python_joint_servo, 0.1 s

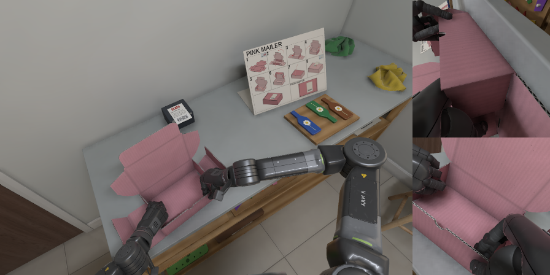R joints 104 59 -98 124 65 -50 60, 478 -136 805, -8 24 -97, 94 33 0, 0, tips 16 37 124, 24 51 126, 5 48 122, -10 43 56, -22 42 51. L joints 80 44 -87 121 17 -47 -2, 548 63 780, 80 10 -59, -13 99 -1, 0, tips 10 -42 123, 22 -54 126, 5 -54 125, -10 -43 56, -22 -42 51. Torso joints 152. Base. Camera 164 -11 1561, 56 -26 -78, -50 -86 -8
right.servo_j([1.815, 1.031, -1.715, 2.159, 1.135, -0.867, 1.043])
right.gripper.move(0.000)
right.move_thumb(0.016, 0.037, 0.124)
right.move_index(0.024, 0.051, 0.126)
right.move_middle(0.005, 0.048, 0.122)
right.move_ring(-0.010, 0.043, 0.056)
right.move_little(-0.022, 0.042, 0.051)
left.servo_j([1.392, 0.775, -1.511, 2.112, 0.297, -0.813, -0.029])
left.gripper.move(0.000)
left.move_thumb(0.010, -0.042, 0.123)
left.move_index(0.022, -0.054, 0.126)
left.move_middle(0.005, -0.054, 0.125)
left.move_ring(-0.010, -0.043, 0.056)
left.move_little(-0.022, -0.042, 0.051)
torso.move(0.152)
base.move(0.000, 0.000, 0.000)

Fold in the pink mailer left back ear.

right.servo_j([1.808, 1.029, -1.720, 2.153, 1.129, -0.859, 1.037])
right.move_thumb(0.016, 0.047, 0.121)
right.move_index(0.022, 0.045, 0.124)
right.move_middle(0.005, 0.047, 0.121)
right.move_little(-0.021, 0.041, 0.051)
left.servo_j([1.369, 0.773, -1.508, 2.123, 0.253, -0.862, 0.002])
left.move_thumb(0.016, -0.056, 0.117)
left.move_index(0.021, -0.043, 0.122)
left.move_middle(0.005, -0.046, 0.121)
left.move_ring(-0.010, -0.042, 0.056)
